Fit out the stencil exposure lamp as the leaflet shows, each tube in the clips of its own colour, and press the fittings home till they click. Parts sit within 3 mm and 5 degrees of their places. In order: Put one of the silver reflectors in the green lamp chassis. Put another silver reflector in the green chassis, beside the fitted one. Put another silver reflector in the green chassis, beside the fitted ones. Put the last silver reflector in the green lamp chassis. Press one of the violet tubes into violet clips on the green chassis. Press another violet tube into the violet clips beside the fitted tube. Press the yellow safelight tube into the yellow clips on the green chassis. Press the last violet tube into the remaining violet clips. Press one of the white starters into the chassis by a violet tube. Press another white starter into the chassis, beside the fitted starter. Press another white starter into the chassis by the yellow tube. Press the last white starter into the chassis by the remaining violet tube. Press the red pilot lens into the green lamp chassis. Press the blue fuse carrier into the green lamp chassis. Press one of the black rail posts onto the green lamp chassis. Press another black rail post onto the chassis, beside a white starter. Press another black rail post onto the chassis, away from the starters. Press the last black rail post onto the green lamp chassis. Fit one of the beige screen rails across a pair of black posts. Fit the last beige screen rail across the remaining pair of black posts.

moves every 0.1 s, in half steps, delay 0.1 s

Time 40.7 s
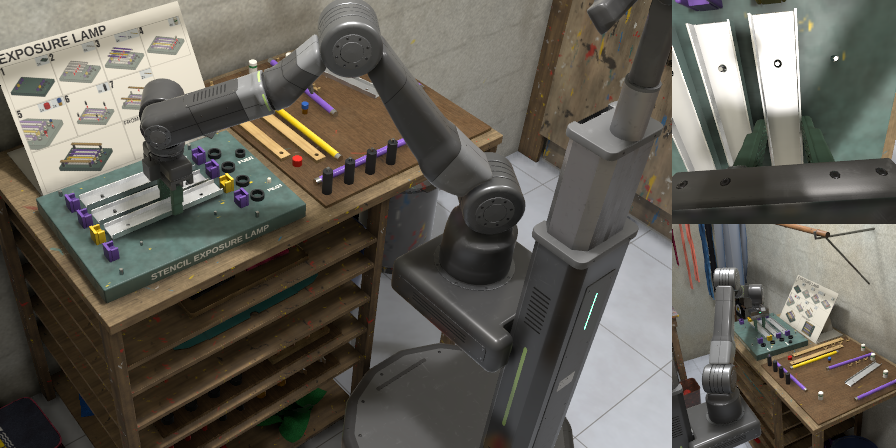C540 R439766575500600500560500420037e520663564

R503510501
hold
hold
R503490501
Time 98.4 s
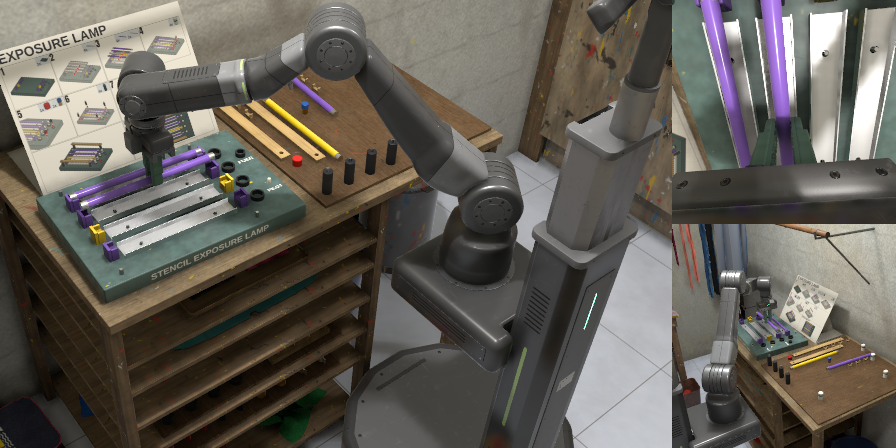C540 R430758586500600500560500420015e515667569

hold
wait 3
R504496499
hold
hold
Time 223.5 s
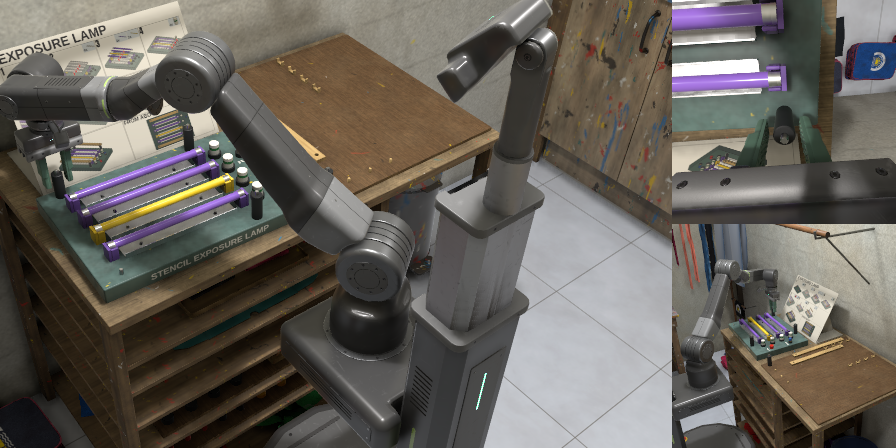C540 R383758585500600500422500438034e461669545

R534428504
R562434509
R585454512
R601476514
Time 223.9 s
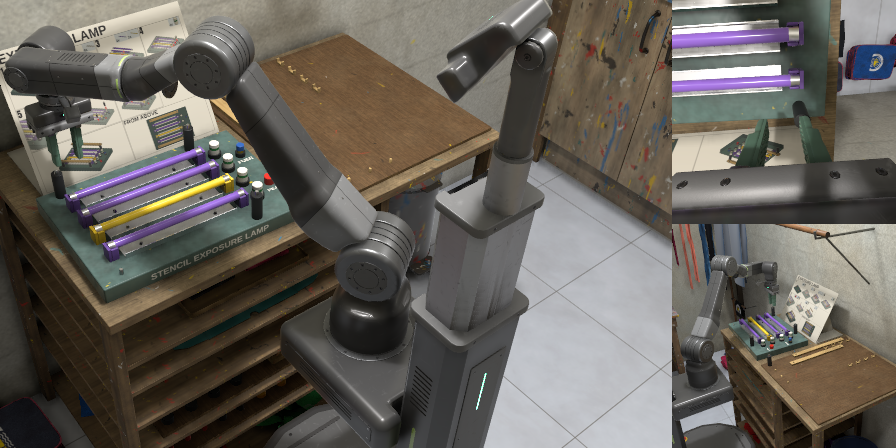C540 R397744587500600500422500438034e472659543

R609492515
R609498515
R609502515
R610504517
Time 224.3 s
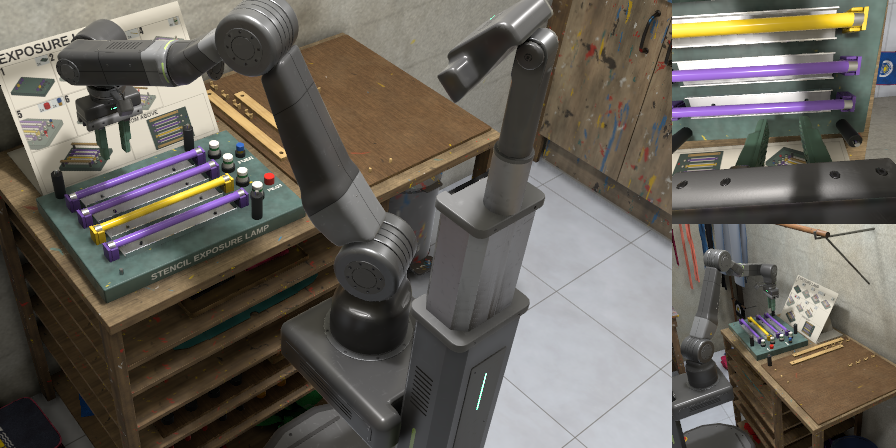C540 R418744590500600500422500438034e488649542

R610508517
R608508517
R608506517
R609506515
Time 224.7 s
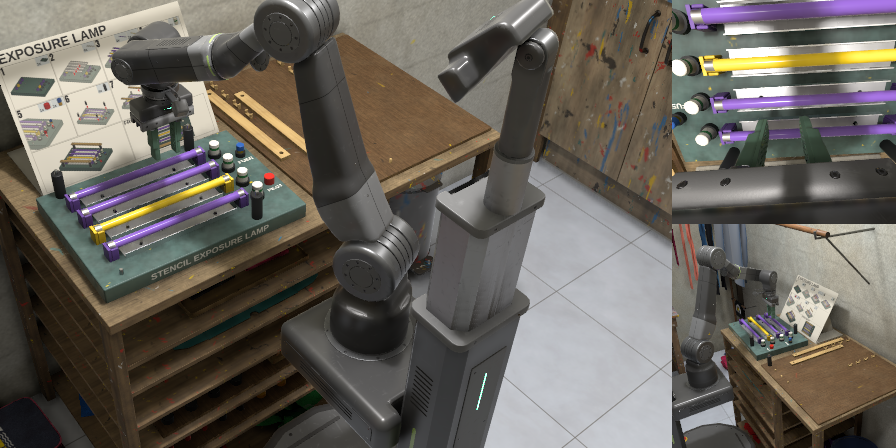C540 R441746594500600500422499438034e503643541

R609508515
R609508515
R609508515
R607508515
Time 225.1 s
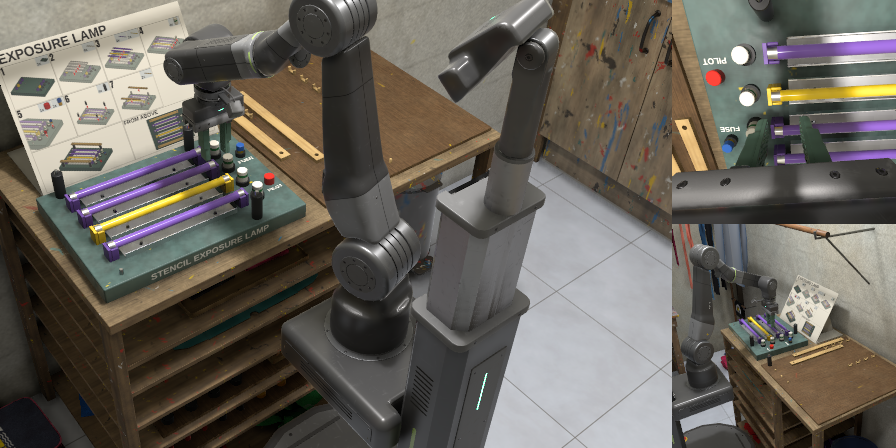C540 R468748597500600499422499438034e515639538

R607508515
R608508517
R608508517
R608508517
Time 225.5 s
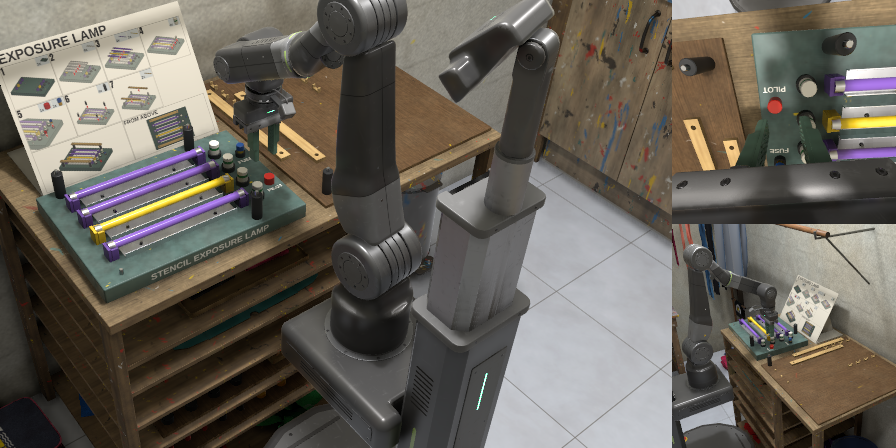C540 R491750601499600499422499438034e525637535

R608508517
R605508516
R591506513
R571506512
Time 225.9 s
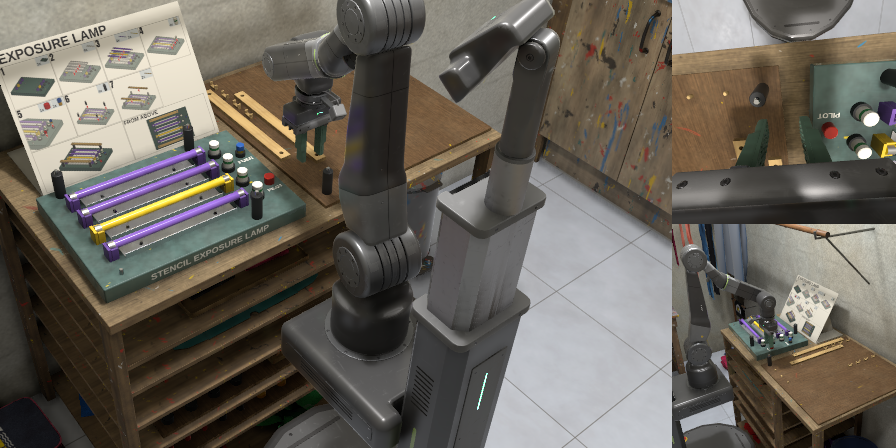C540 R510752604499600499422499438034e530636534

R539504508
R514500503
R501498502502498499500
hold
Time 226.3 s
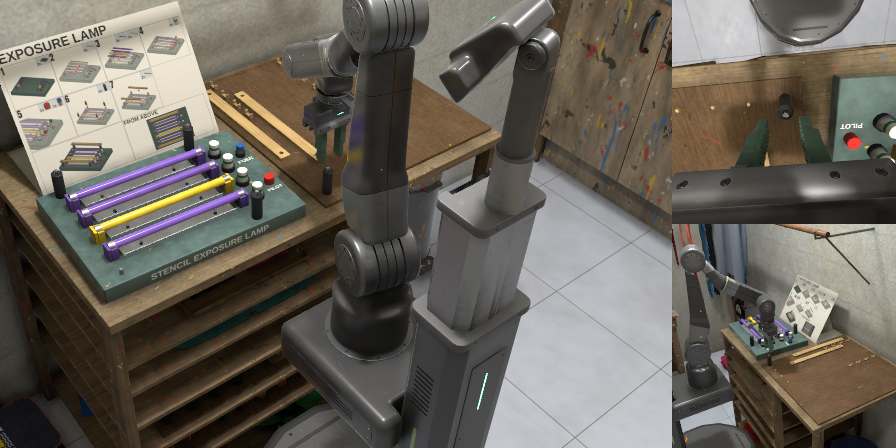C540 R516752605500600500422500437034e531636534

R499500498
R499506498
R498532497
R497560495
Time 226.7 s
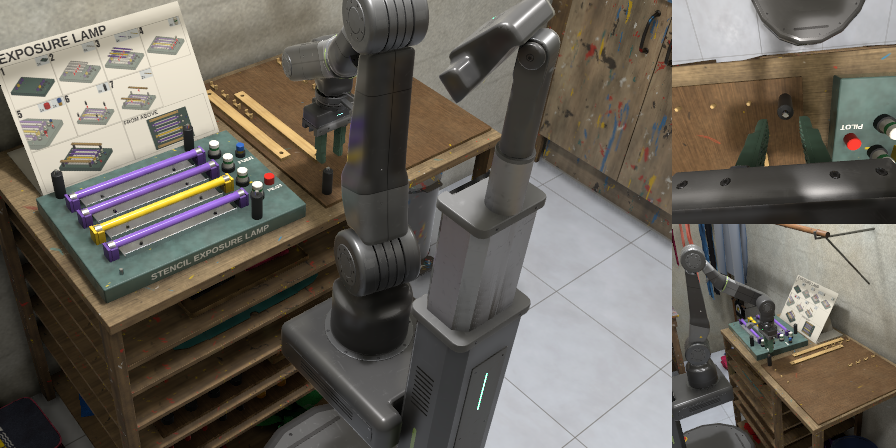C540 R515757604500600500422500437034e530637536

R498568497
R499558498500502500500
R500534500
R502510499500500500500
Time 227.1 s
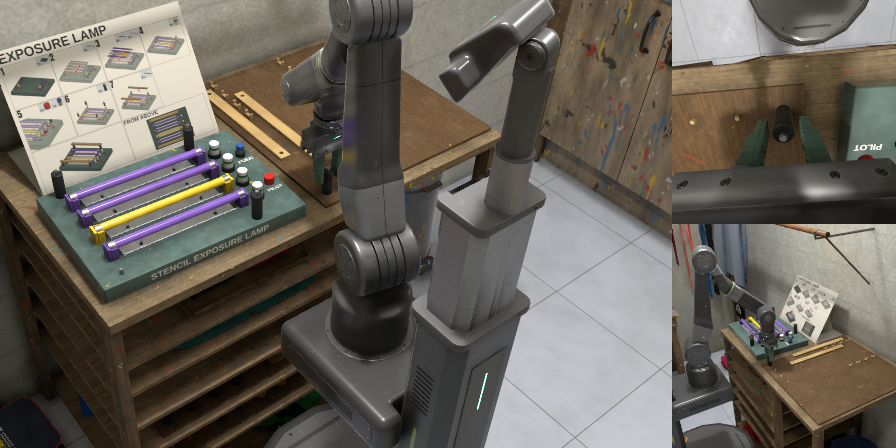C540 R515768604500600500422500438034e525639545

hold
R499498498500500500467
hold
hold
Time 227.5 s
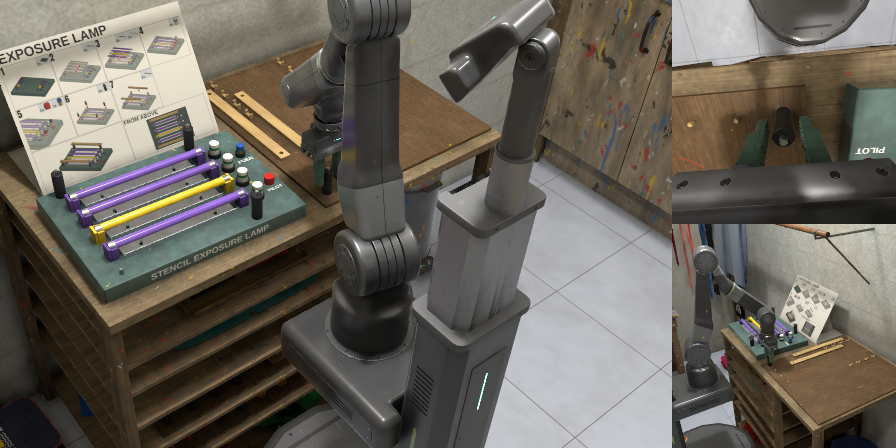C540 R515768604500600500422500438027e525639545

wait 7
R499500498
hold
hold
R497474495
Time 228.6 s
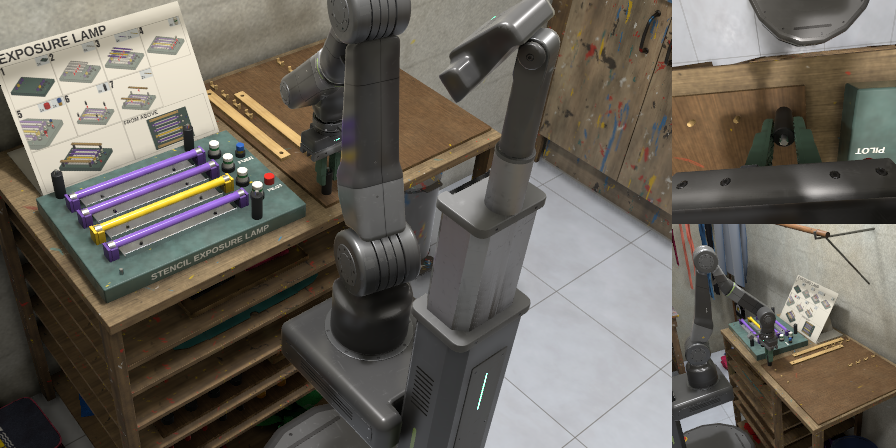C540 R515768604500600500422500438021e525639545

R488450486
R469448458
R453462430
R443476415
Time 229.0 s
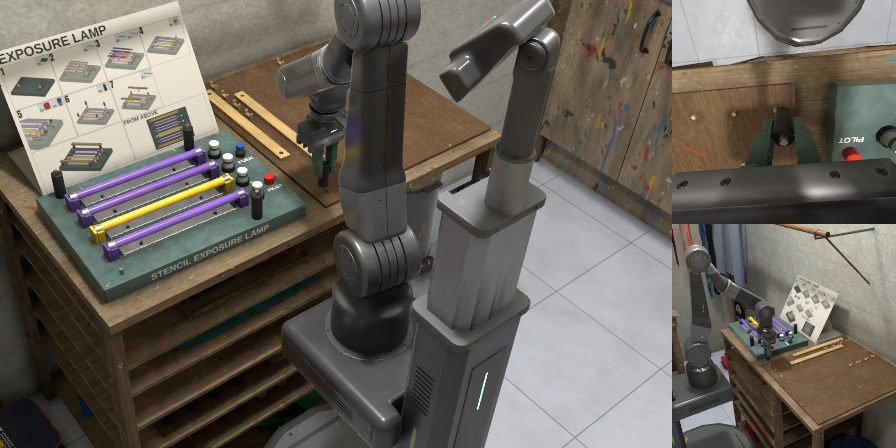C540 R511759598500600500422500438021e530636532

R440484410
R436490413
R435492414
R433494415
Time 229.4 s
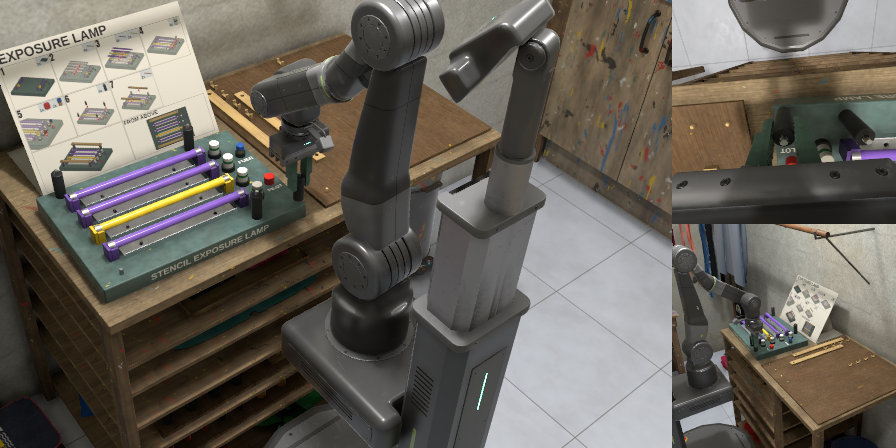C540 R495755577501600501422501438021e537636521

R431492419
R426492422
R421494426
R417494431
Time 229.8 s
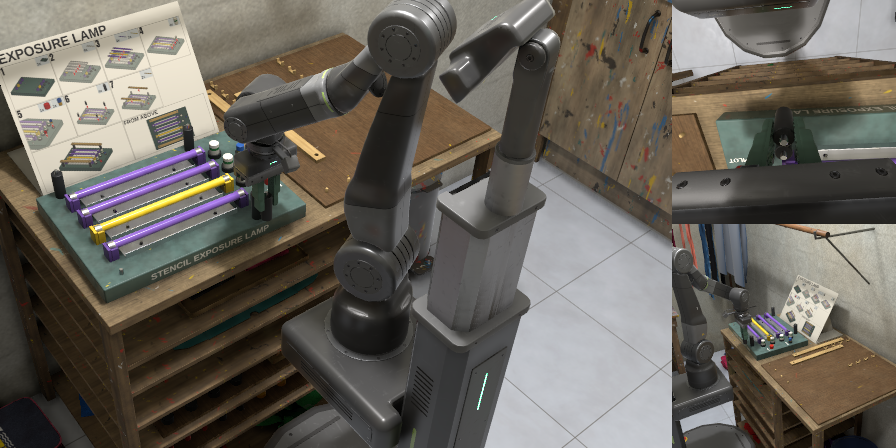C540 R482754562501600501422501438021e538636521

R415492434
R413492438
R409492443
R403494450
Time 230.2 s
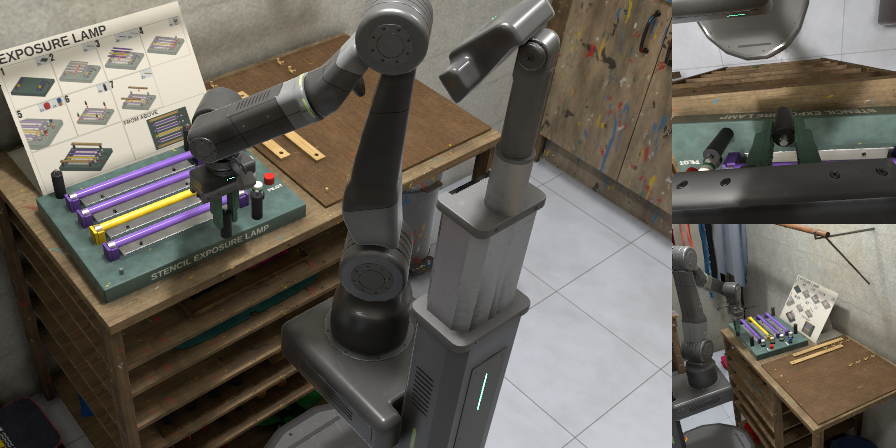C540 R463752548501600500422501438021e529636523

R401494453
R400494459
R401494461
R401500461
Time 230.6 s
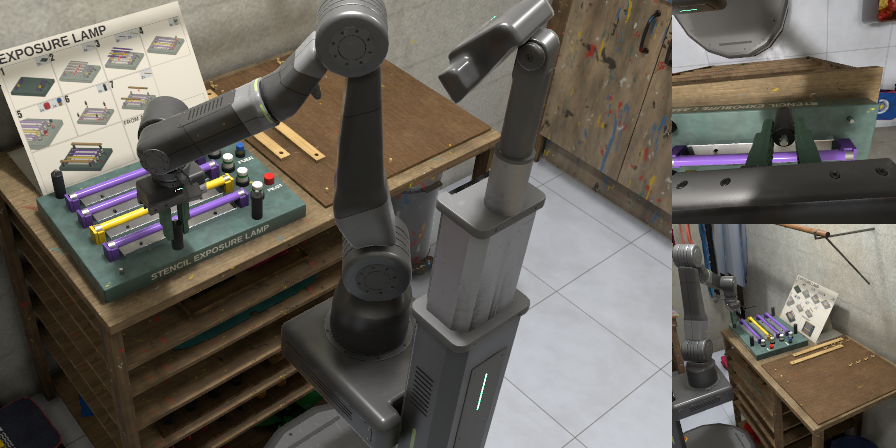C540 R439751537501600500422501438021e512638522

R407508462
R428522472
R454530483
R480520492
